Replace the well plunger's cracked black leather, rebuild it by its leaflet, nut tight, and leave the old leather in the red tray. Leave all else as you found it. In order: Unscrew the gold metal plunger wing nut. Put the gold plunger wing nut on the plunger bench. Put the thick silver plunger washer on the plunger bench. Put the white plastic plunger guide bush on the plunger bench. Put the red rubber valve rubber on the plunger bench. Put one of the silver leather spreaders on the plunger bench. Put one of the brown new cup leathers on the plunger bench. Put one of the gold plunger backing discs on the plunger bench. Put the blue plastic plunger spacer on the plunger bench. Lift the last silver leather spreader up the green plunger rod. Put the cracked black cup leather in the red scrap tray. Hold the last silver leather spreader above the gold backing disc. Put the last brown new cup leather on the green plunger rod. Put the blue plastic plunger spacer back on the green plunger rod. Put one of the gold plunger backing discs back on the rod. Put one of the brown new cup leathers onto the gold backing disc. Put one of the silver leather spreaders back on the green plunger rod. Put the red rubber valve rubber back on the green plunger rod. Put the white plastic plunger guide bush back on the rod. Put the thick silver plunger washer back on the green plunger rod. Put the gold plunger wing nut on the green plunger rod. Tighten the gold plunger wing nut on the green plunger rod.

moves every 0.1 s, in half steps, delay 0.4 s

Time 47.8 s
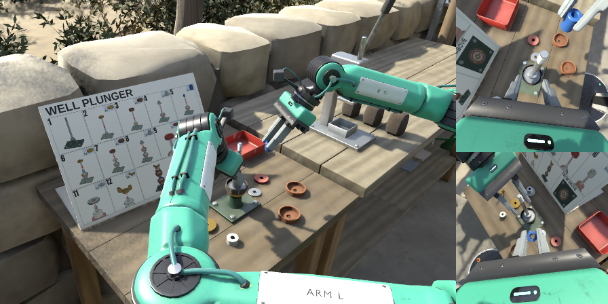C532 R531623448446583484471500596019e651598461 L510639435534583545580499440044e492596317

R515576505
R509560502
R504540501
R504526499
hold
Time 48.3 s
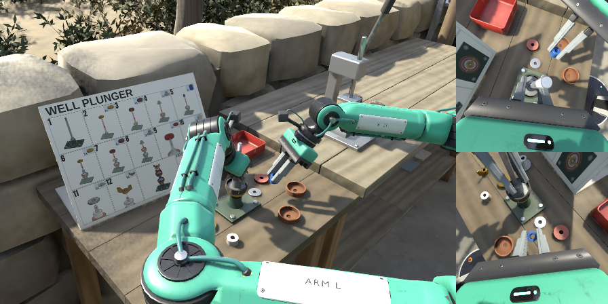C532 R537647450446583483471500596019e659612461 L514643440534583545580499440023e493597322

R502502500
hold
hold
R502502500500500500522 L504486499
L504468499
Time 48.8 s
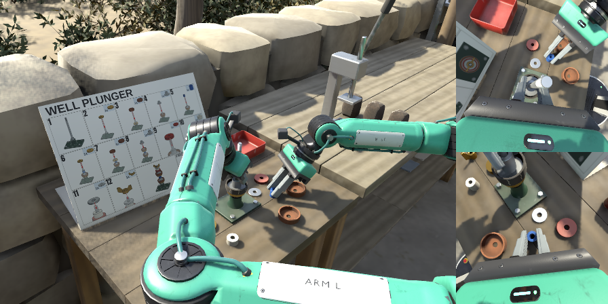C532 R538660451446583484471500596019e660617460 L514643440534583545580499440023e493597322

L502438500
L501414498
R504494499 L503400497
R504494499 L501394498e501456512
R502486500 L501394498e504452516
R502476500 L501396498e504456518
